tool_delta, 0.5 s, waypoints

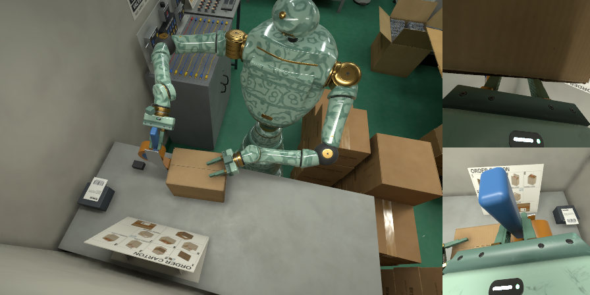R -272 769 437, -20 57 -80, -98 -16 14, 22. L -65 946 413, -93 29 -21, 22 0 -98, 50. Base. Camera 1148, -2 87 49, 100 2 0

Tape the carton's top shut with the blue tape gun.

R519477489493500491478 L511501502500503500500 B500500500
